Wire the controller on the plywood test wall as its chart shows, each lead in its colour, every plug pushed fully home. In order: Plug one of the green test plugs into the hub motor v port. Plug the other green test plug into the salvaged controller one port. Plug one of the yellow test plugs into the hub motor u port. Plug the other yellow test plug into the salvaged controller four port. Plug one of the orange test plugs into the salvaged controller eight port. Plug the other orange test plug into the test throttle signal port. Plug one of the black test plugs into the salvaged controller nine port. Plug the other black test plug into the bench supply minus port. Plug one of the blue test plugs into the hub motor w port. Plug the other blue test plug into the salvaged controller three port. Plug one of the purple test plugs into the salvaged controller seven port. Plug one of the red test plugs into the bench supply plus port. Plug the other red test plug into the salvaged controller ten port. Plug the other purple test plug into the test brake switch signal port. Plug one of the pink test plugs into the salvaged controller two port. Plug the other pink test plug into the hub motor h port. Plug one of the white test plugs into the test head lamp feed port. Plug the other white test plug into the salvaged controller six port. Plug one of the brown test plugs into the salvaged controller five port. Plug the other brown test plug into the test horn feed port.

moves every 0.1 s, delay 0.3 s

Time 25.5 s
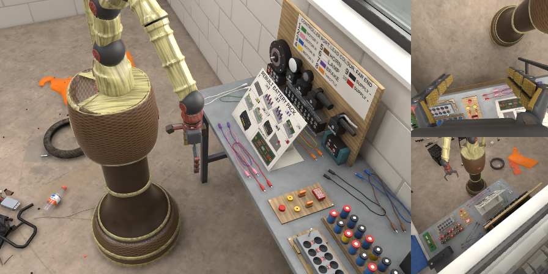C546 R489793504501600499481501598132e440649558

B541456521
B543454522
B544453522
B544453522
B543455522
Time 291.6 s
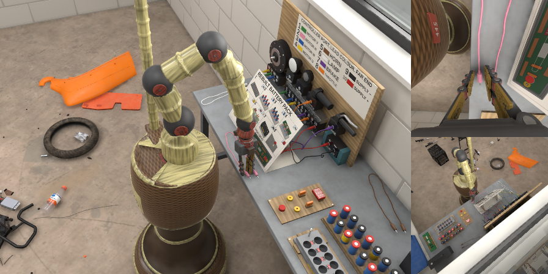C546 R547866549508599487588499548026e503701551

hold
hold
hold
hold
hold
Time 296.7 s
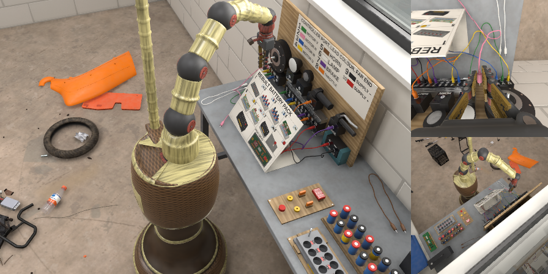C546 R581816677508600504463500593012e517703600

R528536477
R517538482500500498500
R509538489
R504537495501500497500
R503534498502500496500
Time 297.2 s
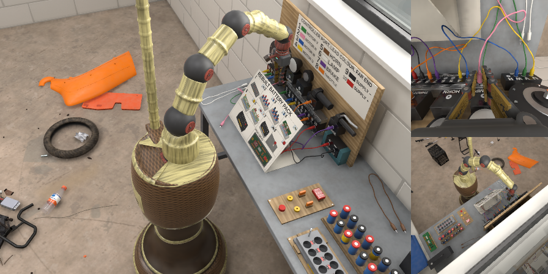C546 R598831668509600504463500593012e527710600

R502526499502500496500
R500518499502500496500
R500508499
hold
hold
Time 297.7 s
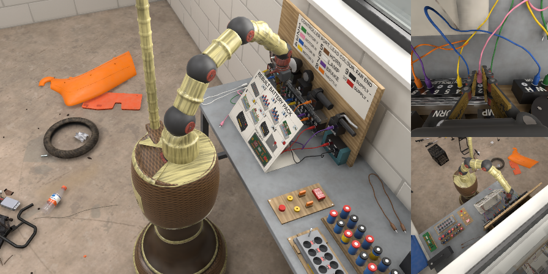C546 R602850666513599505463500593012e532718603

hold
R502499500
R505498502
R506498502
R506498502
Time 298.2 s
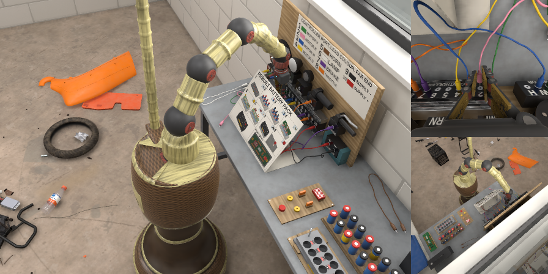C546 R602852666515599506463500593012e532719604

R506498502500500499500
R507497502
R510497503
R511497503
R511497504
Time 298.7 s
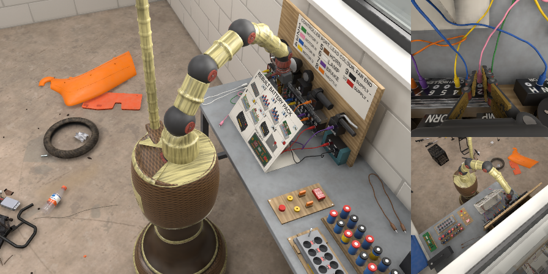C546 R604852667515599506463500593012e534721605

R513497504
R510496503
hold
R504497501
R500498499
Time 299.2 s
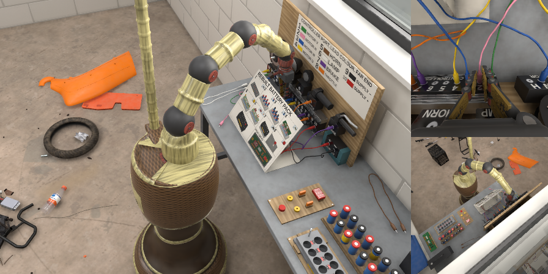C546 R607852668514599505463501593012e536723606

R499498499
hold
hold
R499497498
hold
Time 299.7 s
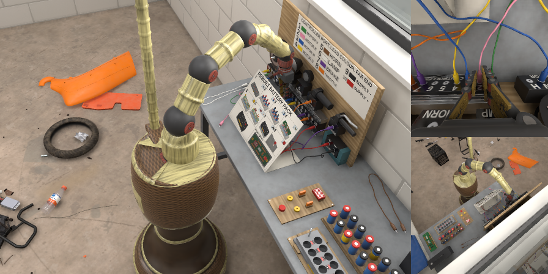C546 R607852668515599506463500593012e535722605

R499497498500500500500
hold
R499497499500500500511
hold
hold
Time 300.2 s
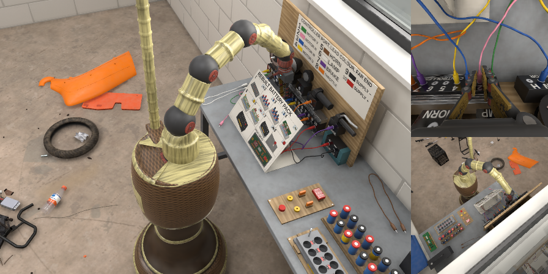C546 R607852668515599506463500593012e535722605

hold
hold
hold
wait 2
R499499498
hold
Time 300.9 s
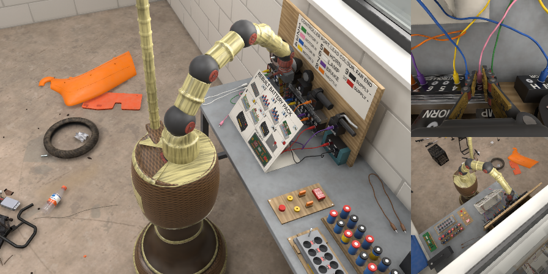C546 R607852668515599506463500593016e535722605

hold
hold
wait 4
R498491498
R496483497501502500500
R494475497501510499500
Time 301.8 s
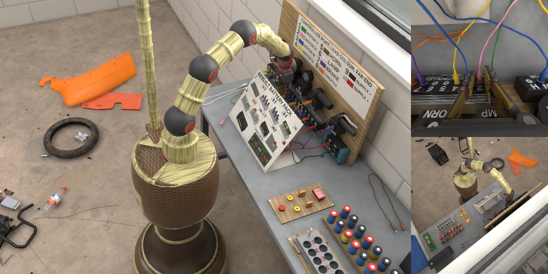C546 R607852668515599506463500593024e535722605

R490472497500520500500
R482476506499528500500
R473482516499532500517
R463486524499530500500
R456485527500526500500
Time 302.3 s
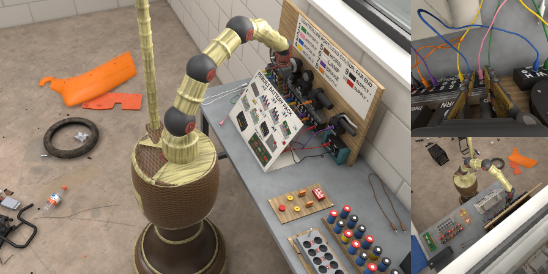C546 R604842668517599503481500598024e531716603

R450486522500524500500
R447488513500524500500
R446490503500524500500
R445493494500523501500
R446495486500522501500
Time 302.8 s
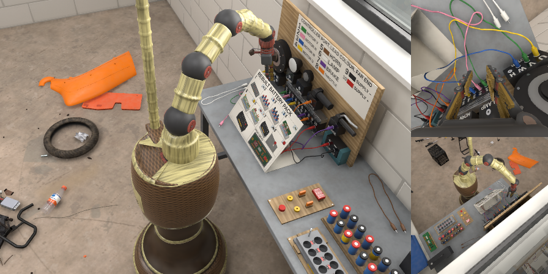C546 R579835681516598494535500594041e517712610

R447497480500522501500
R448498478500522501500
R447499476500522501500
R449499475500522501500
R451500472499522501500
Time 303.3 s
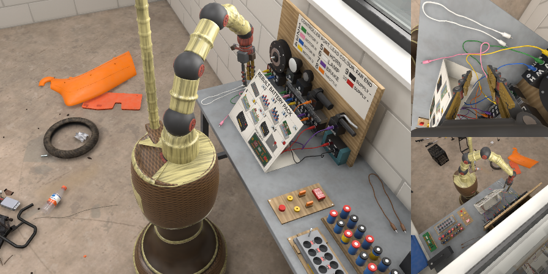C546 R554834676513599489567499575041e506706608

R457502465499524501500
R464504458500525501500
R476507451500525501500
R487510447500524501500
R496515446500526501500
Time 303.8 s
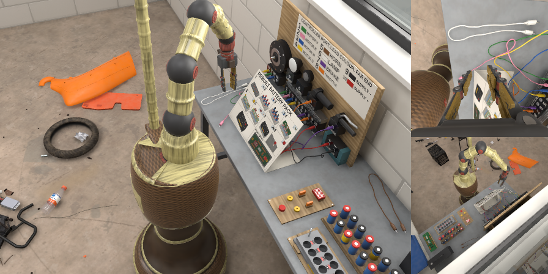C546 R527835659507599485593499537041e493697597

R500519450499528500500
R501524463499530500500
R501526478499529500500
R500520489500521500500
R500511496500512500500
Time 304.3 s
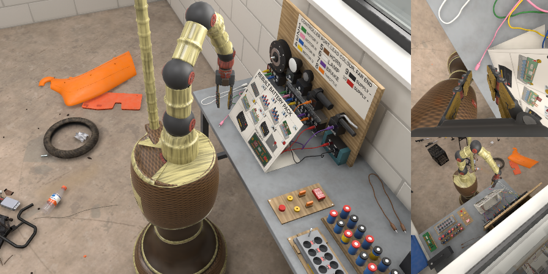C546 R524843636499599484600500495041e494694588

R499505498500507500500
R499503498500505500500
hold
hold
hold
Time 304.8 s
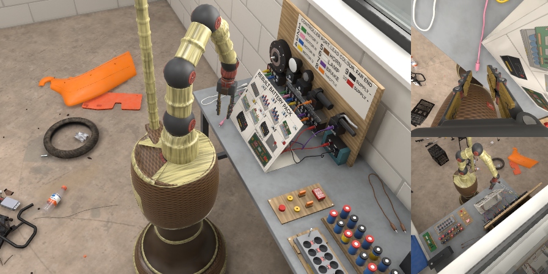C546 R524852632494599485594500466041e498698590

hold
R498505500500500500488
R497514502
R496524503500499500500
R496529503
R497525501501499500500
R498516499
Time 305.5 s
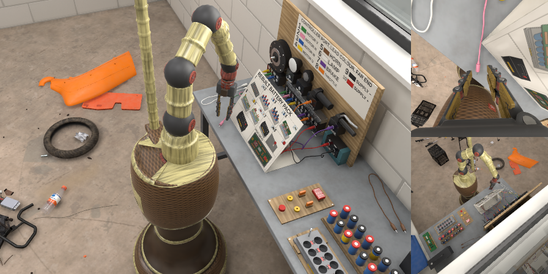C546 R524855632494599485593500464041e500700593

R499506498
R499502498
hold
R499501498500500501478
hold
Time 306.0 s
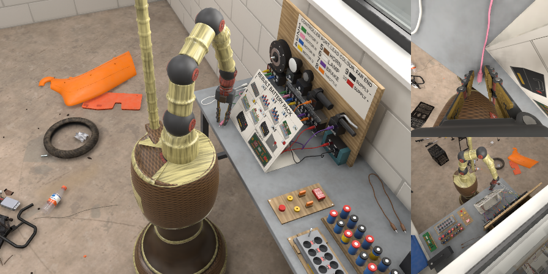C546 R523865634494599485594500466029e502706599

hold
hold
hold
hold
hold
